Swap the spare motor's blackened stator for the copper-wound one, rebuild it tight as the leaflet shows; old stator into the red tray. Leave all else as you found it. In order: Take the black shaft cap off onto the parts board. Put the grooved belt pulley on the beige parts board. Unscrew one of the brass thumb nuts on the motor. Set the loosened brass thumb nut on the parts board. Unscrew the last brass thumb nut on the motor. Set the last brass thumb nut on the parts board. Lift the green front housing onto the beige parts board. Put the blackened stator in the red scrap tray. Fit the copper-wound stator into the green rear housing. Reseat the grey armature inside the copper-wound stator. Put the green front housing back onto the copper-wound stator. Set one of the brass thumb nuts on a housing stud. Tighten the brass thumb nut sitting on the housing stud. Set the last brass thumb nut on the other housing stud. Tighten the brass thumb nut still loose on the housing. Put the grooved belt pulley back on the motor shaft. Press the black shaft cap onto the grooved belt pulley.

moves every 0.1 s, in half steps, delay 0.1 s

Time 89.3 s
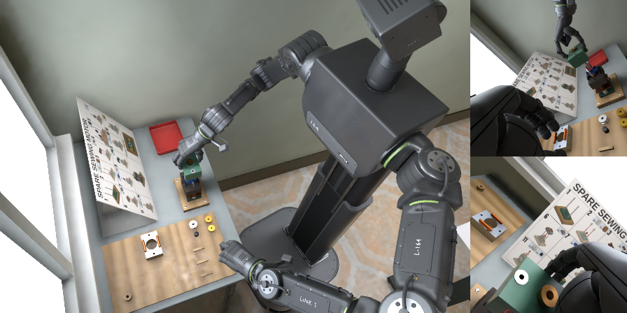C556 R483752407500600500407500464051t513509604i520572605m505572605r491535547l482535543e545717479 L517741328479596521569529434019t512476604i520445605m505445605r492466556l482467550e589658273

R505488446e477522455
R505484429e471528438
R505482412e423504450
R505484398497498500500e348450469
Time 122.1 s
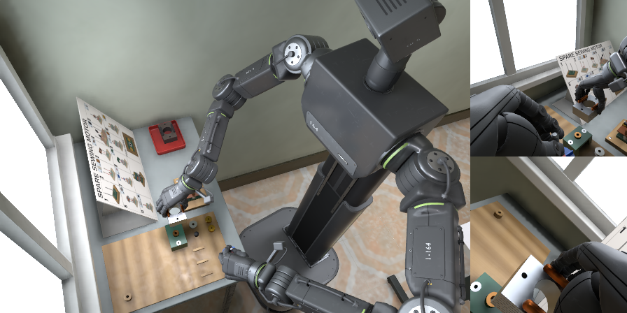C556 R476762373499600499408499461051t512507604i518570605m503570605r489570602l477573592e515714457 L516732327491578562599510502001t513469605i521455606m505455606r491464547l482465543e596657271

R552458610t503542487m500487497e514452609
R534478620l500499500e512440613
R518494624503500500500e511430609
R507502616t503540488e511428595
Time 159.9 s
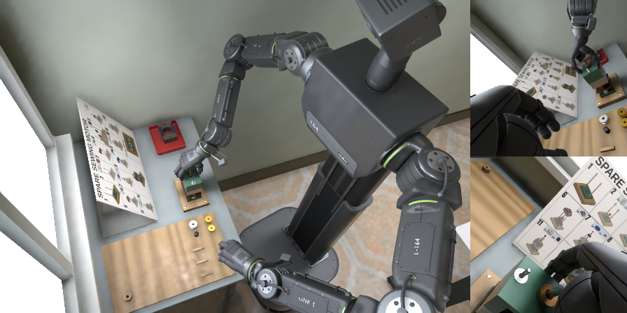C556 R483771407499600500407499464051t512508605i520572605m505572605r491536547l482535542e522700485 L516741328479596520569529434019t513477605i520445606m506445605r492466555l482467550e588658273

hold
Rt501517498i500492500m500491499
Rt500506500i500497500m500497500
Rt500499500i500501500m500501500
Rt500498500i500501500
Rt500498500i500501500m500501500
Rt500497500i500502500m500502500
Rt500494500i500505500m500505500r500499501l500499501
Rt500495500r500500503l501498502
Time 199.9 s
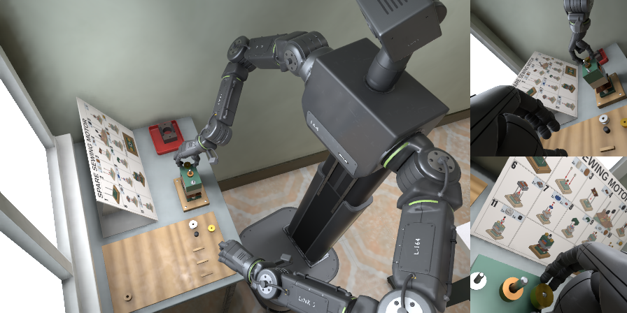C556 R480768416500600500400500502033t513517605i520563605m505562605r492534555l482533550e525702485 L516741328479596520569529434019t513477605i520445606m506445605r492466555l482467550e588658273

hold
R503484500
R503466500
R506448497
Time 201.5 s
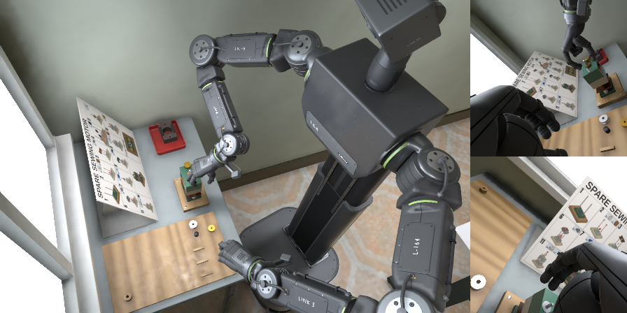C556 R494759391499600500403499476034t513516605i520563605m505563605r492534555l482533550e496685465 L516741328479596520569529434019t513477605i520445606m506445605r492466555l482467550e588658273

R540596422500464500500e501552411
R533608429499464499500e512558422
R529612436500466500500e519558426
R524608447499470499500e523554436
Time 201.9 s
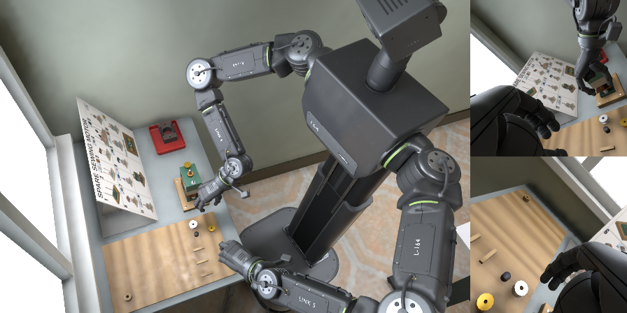C556 R501777376500600500411500455034t513516605i520563605m505563605r492534555l482533550e494695446 L516741328479596520569529434019t513477605i520445606m506445605r492466555l482467550e589658273

R519598460500478500500e526550447
R513582476497486500500e527542462
R508564489
R506542497
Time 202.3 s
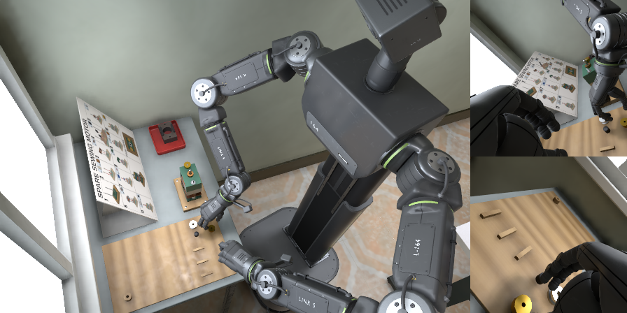C556 R503790371500600500416500446034t513516605i520563605m505563605r492534555l482533550e498701440 L516741327479596520569529434019t513477605i520445606m506445605r492466555l482467550e589658273

hold
R501508501500500500500
hold
hold
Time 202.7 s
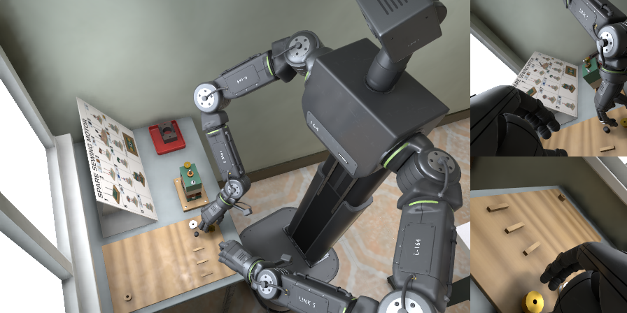C556 R503795371500600500416500446034t513516605i520563605m505563605r492534555l482533550e500703438 L516741328479596520569529434019t513477605i520445606m506445605r492466555l482467550e589658273

hold
R500508503
R500520503
R500526503
R501526501t500503500i500498500m500497500
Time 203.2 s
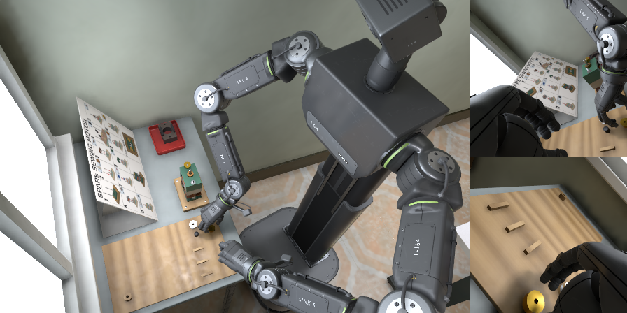C556 R503797371500600500416500446034t513516605i520563605m505563605r492534555l482533550e501705437 L516741328479596520569529434019t513477605i520445606m506445605r492466555l482467550e588658273

R501518501t500509500i500492500m500491500
R501512501t500502500i500498500m500499500
Rt500507499i500497500m500497499r500500499l500500499
Rt500503500i500497500m500496500r500500501l501500500
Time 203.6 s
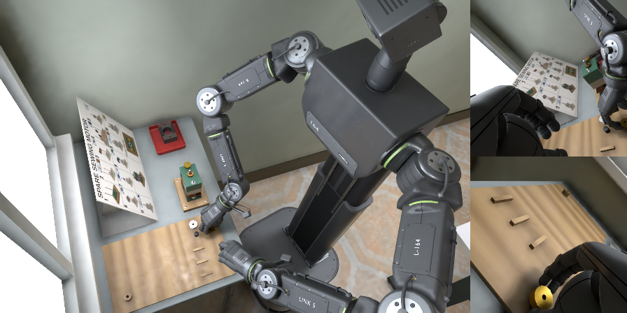C556 R503800371500600500416500446024t513521605i520558605m505557606r492534555l482533550e502706437 L516741327479596520569529434019t513477605i520445606m506445605r492466555l482467550e588658273

Rt500504500i500495500m500495500l501500500
Rt500503500i500495500m500495500r500500501l500500501
Rt500504499i500499500m500499499
R501496501t501511497i499497499m500497498r500500498l500500498
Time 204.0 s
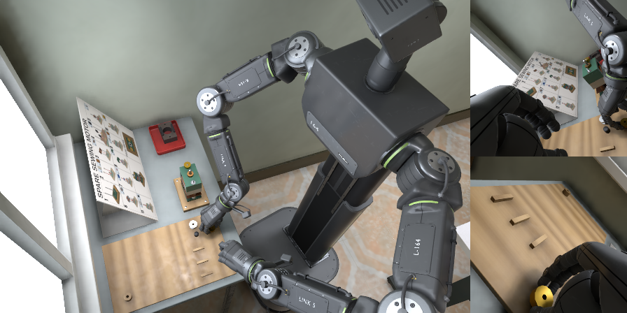C556 R503800371500600500416500446020t513523605i520555606m505555606r492534556l483533550e502706437 L516741327479596520569529434019t513477605i520445606m506445605r492466555l482467550e588658273

R501482501t502517495i499494498m500494497
R500464503r500500497
R497438511t501515495i499491497m499492497l501500498e472464520
R495416520i499490497r500500498e464450534
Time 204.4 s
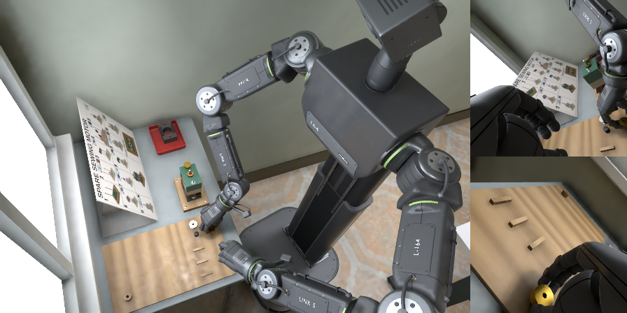C556 R503798371500600500416500446017t513525604i520556606m506555605r492534554l482533548e501705438 L516741327479596520569529434019t513477605i520445606m506445605r492466555l482467550e588658273

R489396537r500500498l500500498e459436553
R483382548r500500498l500500498e461426571
R479374558e467418582
R475372562t502515495r500500498l500500498e475414588
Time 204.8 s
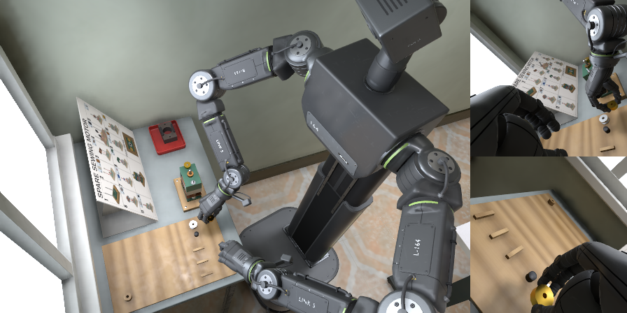C556 R501782375500600500416499446017t512525604i520555605m505554605r492534551l482533546e495696445 L516741327479596520569529434019t513477605i520445606m506445605r492466555l482467550e589658273

R469380568e485410595
R461392574
R453418577r500501498l500501499
R444446577
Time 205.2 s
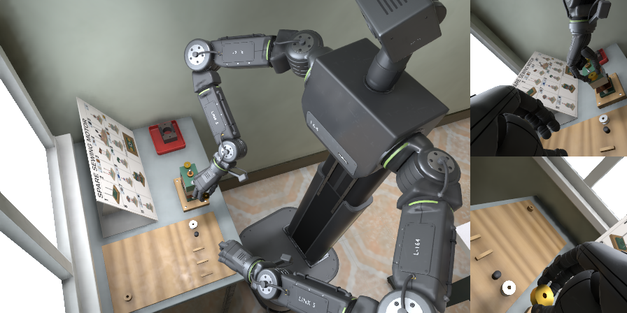C556 R495761388500600500416499446017t512525604i520555605m505554605r492534549l482533544e493678465 L516741328479596520569529434019t513477605i520445606m506445605r492466555l482467550e588658273

R448480567
R455508554
R472528534r499501499l500501499
R485538519
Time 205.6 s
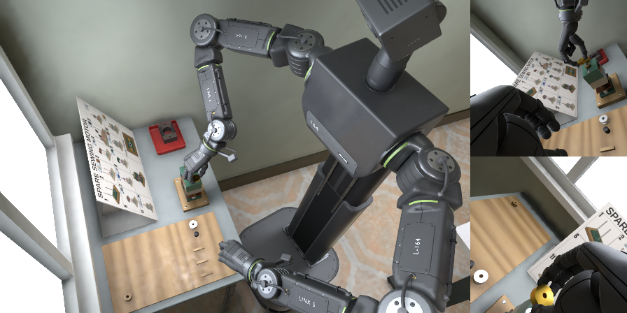C556 R488757397500600500416500446017t512525604i520555605m505554605r492534548l482534544e496673474 L516741328479596520569529434019t513477605i520445606m506445605r492466555l482467550e588658273

R494528506
R501516501
R503504500
hold
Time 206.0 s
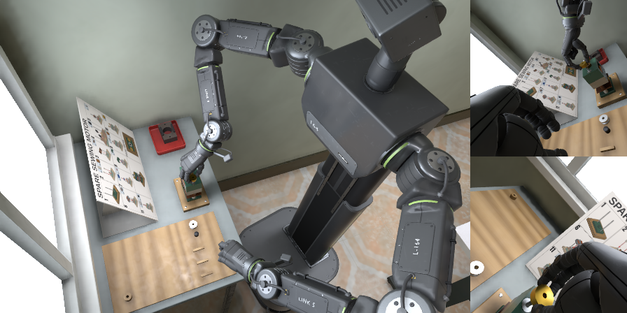C556 R486762400500600500416500446017t512525604i520555605m505554605r491535547l482535543e497675474 L516741328479596520569529434019t513477605i520445606m506445605r492466555l482467550e588658273

hold
R501510501
R503522503e494508486
R503530503
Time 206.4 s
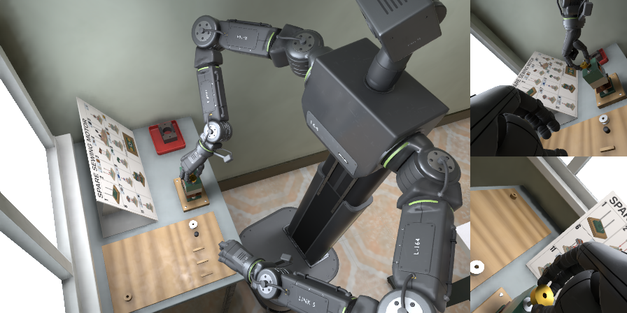C556 R486763400500600500416500446017t512525604i520555605m505554605r491535547l482535543e497675474 L516741328479596520569529434019t513477605i520445606m506445605r492466555l482467550e588658273

R504526501500504500500
R501518501500526500500
R503508500500548500500
R504502501500546500500
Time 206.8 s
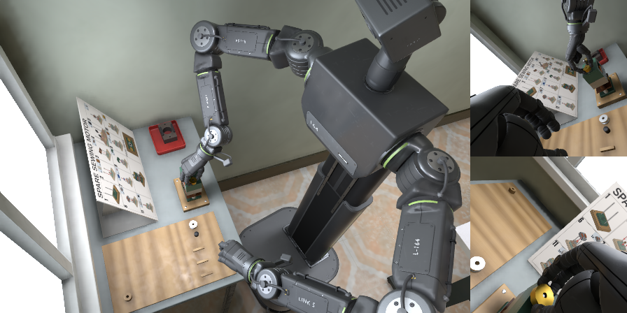C556 R486767400500600500412500452016t512526604i520555605m505554604r491535547l482535543e496677472 L516741328479596520569529434019t513477605i520445606m506445605r492466555l482467550e588658273

R504502501501530501500m501494498r500501500
hold
hold
hold
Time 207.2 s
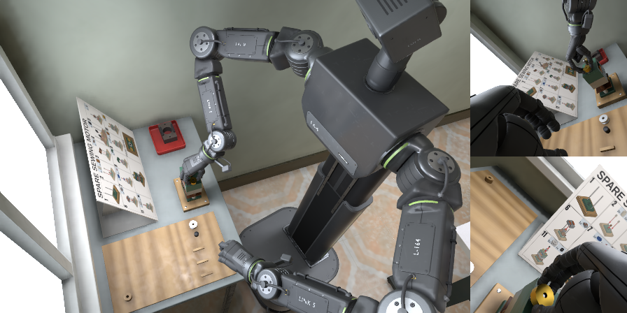C556 R486767400499600500406499467016t512526604i520555605m506554605r491536547l482535543e496681469 L516741328479596520569529434019t513477605i520445606m506445605r492466555l482467550e588658273

hold
Rt502508498i499495499m500497499
Rt500499500i500499500m500499500
Ri500501500m500501500
Rt500498500i500502500m500501500
Rt500498500i500502500m500502500
Rt500497500i500503500m500503500
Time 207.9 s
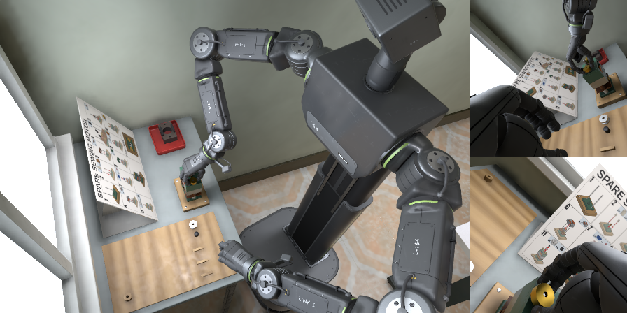C556 R486767400499600500405499467021t512524604i521557605m506556605r491536547l482535543e496681469 L516741328479596520569529434019t513477605i520445606m506445605r492466555l482467550e588658273

Rt500494500i500505500m500506500r500498502l500499503
Rt501495500i499504500r500498503
Rt501496500r500499505l500499505
Rr500500504
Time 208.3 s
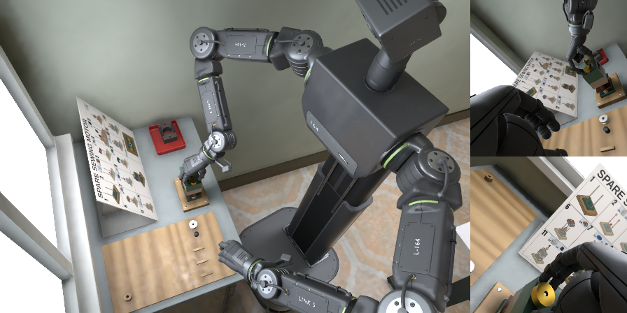C556 R486767400499600500405499467031t512518604i520562606m506562605r492534550l482534545e496681469 L516741328479596520569529434019t513477605i520445606m506445605r492466555l482467550e588658273

R497496492r500500502
R490494476500496500500r500500502l500500501
R478492465500494500500l500500501
R464494465500492500500r500500502e484492470
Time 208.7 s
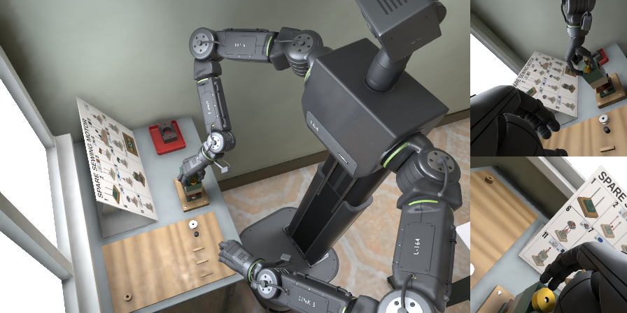C556 R485767398499600500406500466032t513517604i520562606m506562605r492534553l481534548e495681468 L516741328479596520569529434019t513477605i520445606m506445605r492466555l482467550e588658273

R455496478500494500500
R452496495499492501500t500503500l501500501
R461498514499492501500t498507500r500500501
R481500534500492500500t495508500
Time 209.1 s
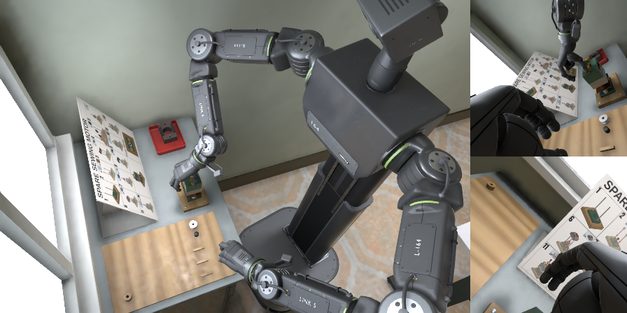C556 R478766394500600500407500463038t518512605i520562606m506562605r492534555l482534549e493680465 L517741327479596520569530434019t513477605i520445606m506445605r492466555l482467550e588658273

R505500544500492500500t491506500l500499501
R530500544500492500500t491502500
R548500531500492500500t492497500
R557502511500492500500t495492501
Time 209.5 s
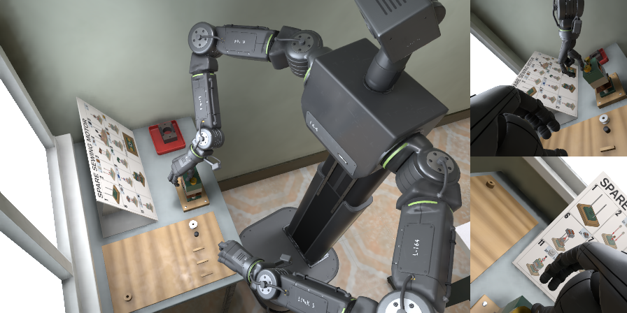C556 R478766399500600500409500459023t511526603i520562606m506562605r492534555l482533550e495678470 L516741328479596520569529434019t513477605i520445606m506445605r492466555l482467550e589658273

R547502487500492500500t499489501
R527500467500492500500t502490501
R498500459500494500500t503494500e483504463
R474500461500492500500t504499500
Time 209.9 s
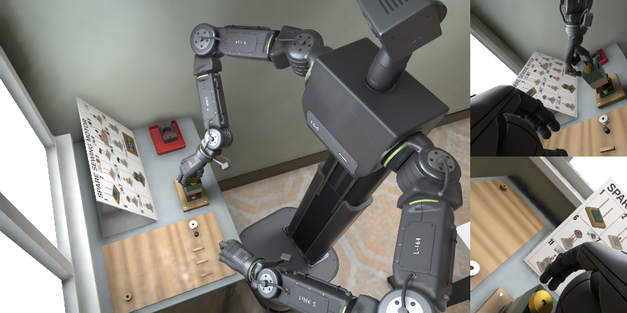C556 R485767397500600500411500455034t508515604i520562606m506562605r492534555l482533550e496679470 L516741328479596520569529434019t513477605i520445606m506445605r492466555l482467550e588658273

R460498475500492500500t504502500
R455498492500492500500t503506500
R461498512500494500500t500510500
R476498530499494501500t496511499
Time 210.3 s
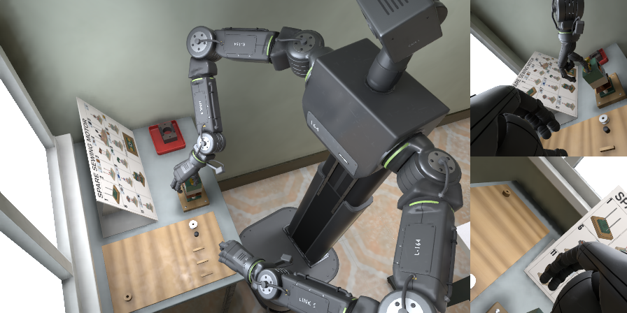C556 R479767393500600500413500451039t519511605i520562606m506562605r492534555l482533550e493678466 L517741327479596520569529434019t513477605i520445606m506445605r492466555l482467550e588658273

R499500544499492501500t492508499
R524500546500492500500t491503499
R543502536500492500500t492497500
R554502516500492500500t494492501
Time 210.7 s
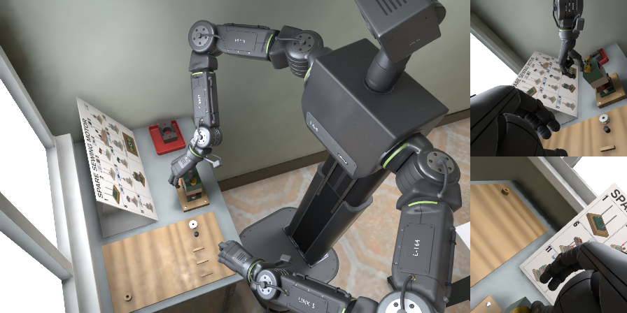C556 R478766398500600500415500448021t513528602i520562606m506562605r492534555l482533550e495676471 L516741327479596520569529434019t513477605i520445606m506445605r492466555l482467550e589658273

R548502494500492500500t498487503
R532500473500492500500t502487503
R507498459500492500500t504491502
R481498456500492500500t504497500e481500462
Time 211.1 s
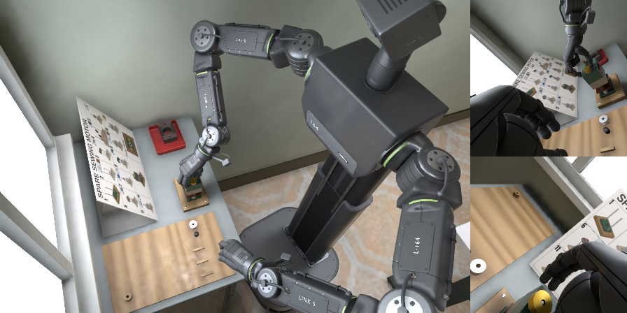C556 R485767397500600500418499443035t509514605i520562606m506562605r492534555l482533550e495678470 L516741328479596520569529434019t513477605i520445606m506445605r492466555l482467550e588658273

R464498468500492500500t504501500
R456498485500492500500t503506499
R460500506t500510499
R473500527500494500500t496511499
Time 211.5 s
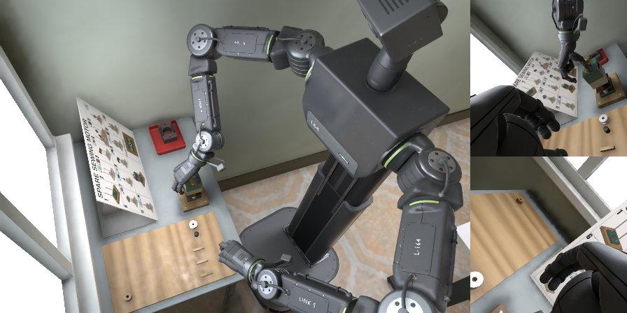C556 R480767392500600500420500440040t519510605i520562606m506562605r492534555l482533550e493677467 L516741327479596520569529434019t513477605i520445606m506445605r492466555l482467550e588658273

R495500542500492500500t492509499
R519500549500492500500t491503500
R540500542500492500500t492498500
R553502526500492500500t494492501
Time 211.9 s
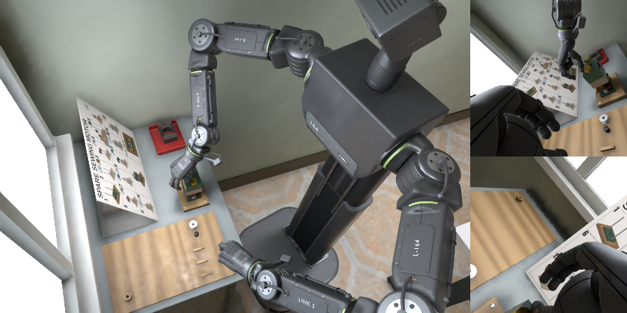C556 R479766397500600500422500437022t513528602i520562606m506562605r492534555l482533550e495675471 L516741327479596520569529434019t513477605i520445606m506445605r492466555l482467550e589658273

R552502512500492500500t498487502
Rt502486503
Rt504491502
Rt504498501
